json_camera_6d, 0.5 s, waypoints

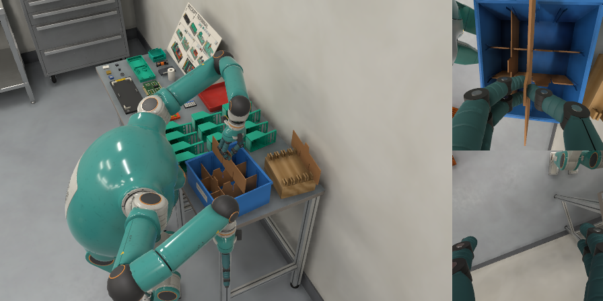R -5 317 1334, -1 71 70, -8 -70 71, 126, tips 0 -75 146, 12 74 147, -12 74 147. L 14 14 1698, -14 69 71, 86 -27 43, 0, tips 0 5 144, 12 -9 145, -12 -8 146. Base. Camera 2201, 0 -72 -70
{"right": {"position": [-0.005, 0.317, 1.334], "rotation": [-0.997, 0.050, -0.066, -0.082, -0.699, 0.710], "gripper": 0.126, "thumb": [0.000, -0.075, 0.146], "index": [0.012, 0.074, 0.147], "middle": [-0.012, 0.074, 0.147]}, "left": {"position": [0.014, 0.014, 1.698], "rotation": [-0.490, -0.669, 0.559, 0.861, -0.269, 0.433], "gripper": 0.000, "thumb": [0.000, 0.005, 0.144], "index": [0.012, -0.009, 0.145], "middle": [-0.012, -0.008, 0.146]}, "base": [0.000, 0.000, 0.000]}

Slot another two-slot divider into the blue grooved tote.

{"right": {"position": [-0.005, 0.317, 1.334], "rotation": [-0.997, 0.050, -0.066, -0.082, -0.699, 0.710], "gripper": 0.126, "thumb": [0.000, -0.075, 0.146], "index": [0.012, 0.074, 0.147], "middle": [-0.012, 0.074, 0.147]}, "left": {"position": [0.010, 0.053, 1.746], "rotation": [-0.492, -0.607, 0.624, 0.866, -0.266, 0.424], "gripper": 0.000, "thumb": [0.000, -0.018, 0.130], "index": [0.012, 0.011, 0.136], "middle": [-0.012, 0.014, 0.135]}, "base": [0.000, 0.000, 0.000]}
